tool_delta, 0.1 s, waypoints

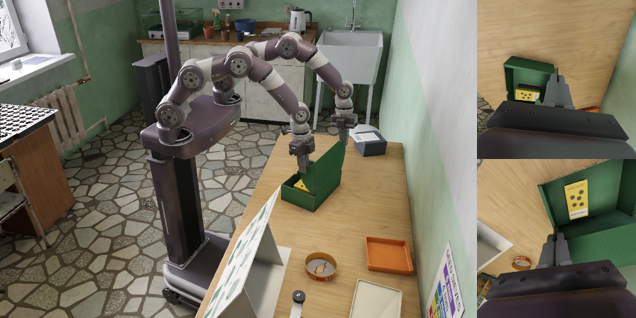R 208 771 1166, 10 99 -9, 70 0 72, 6. L 401 766 1342, 6 99 -13, 83 -12 -55, 2. Base. Camera 947, -3 52 85, 100 5 0

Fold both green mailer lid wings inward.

R500500499500500500494 L496488503498500469498 B500500500
